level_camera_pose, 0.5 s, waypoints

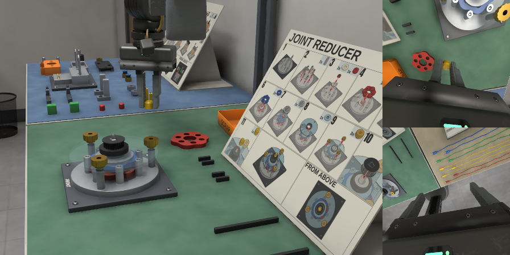R -12 28 307, 0 100 0, 16 0 -99, 110. L -89 286 951, -1 100 -1, -99 -1 16, 19. Base. Camera 398, 0 34 94, 100 -1 0
R497507327500600500516500401110 L478572488499600499401499516019 B500500500

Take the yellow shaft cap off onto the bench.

L478594489500600500402500520000
